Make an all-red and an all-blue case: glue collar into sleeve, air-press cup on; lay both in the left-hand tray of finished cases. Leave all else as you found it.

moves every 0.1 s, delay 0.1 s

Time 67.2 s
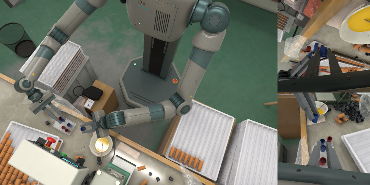C570 R398768302554567449431500428018e391730417 L431765292424564499531536412023e559744321

R517493490501504501500e507506495 L561454506557479510500
R532492482501508501500e512511492 L562455505558479509500
R546488472501511502500e517514487 L562456505559481508500
R556487466501513502500e521516482 L561460505561486505500
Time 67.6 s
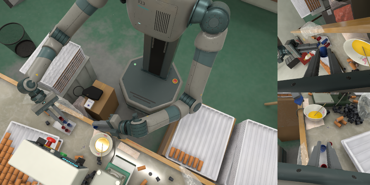C570 R404766298550568446427500432018e392732416 L448752293416552516540580455023e570748325

R562487462501515501500e526517475 L560464506563493501500
R563490461500515500500e532519472 L559468506564499498500
R564494460499515500500e538521469 L558471507565505496500
R563498461498515499500e543523469 L558472507565508496500
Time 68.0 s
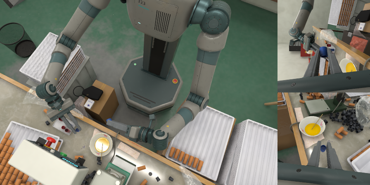C570 R424763286540569440417500445018e400738410 L468740295413531538541589522023e580750328

R562500462498515499500e548523469 L558471506566509496500
R554501467498513499500 L558471504565509496500
R542501475498510499500 L557472502564509496500
R527500484498507500500 L549475500555508497500
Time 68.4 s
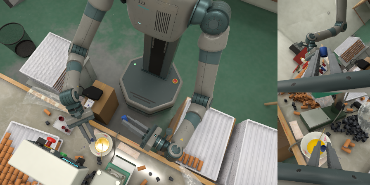C570 R444763273530568433409500459018e415745400 L487731297418497557548549573023e587750329

R514500493499504500500 L537481499543507498500
L524487500528505499500e508505510
Le502504506
hold
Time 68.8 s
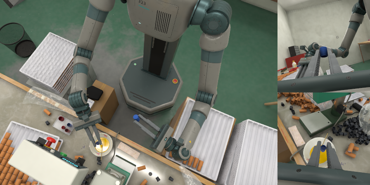C570 R449764270527567431407500463018e422747397 L499725297421471555555510583023e593752334

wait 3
L500499501
R499499501
L499499501
hold
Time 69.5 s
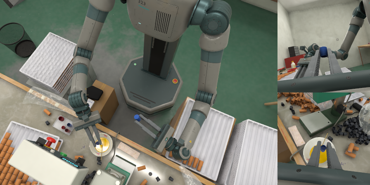C570 R449764270527567431407500463018e422748396 L500725297422470555555508583023e593753335

hold
L500499502
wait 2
R500505501
R500512501
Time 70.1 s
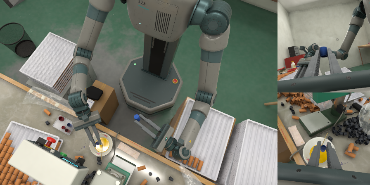C570 R449764270527567431407500463018e422748396 L500725297422470555555508583023e593753335

R500524501
R500531501
R500534501
R501529501
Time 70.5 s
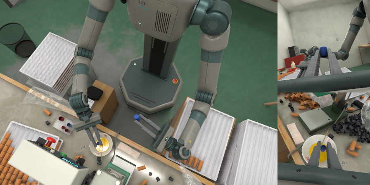C570 R449770270527567431407500463018e423749398 L500725297422470555555508583023e593753335

R501521501
R501513501
R500507501
R500502501
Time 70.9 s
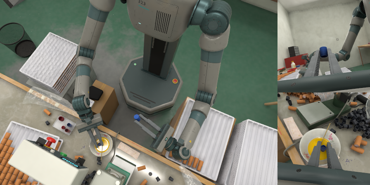C570 R449779270527567431407500463018e424750400 L500725297422470555555508583023e593753335

hold
hold
R500493501
R500486501
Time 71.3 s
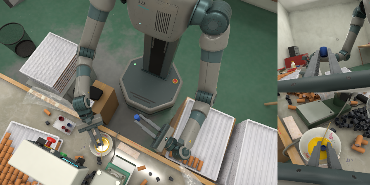C570 R449780270527567431407500463018e425751400 L500725297422470555555508583023e593753335

R500474501
R499465502
R493462506502500500500
R485463512504500501500e484488493
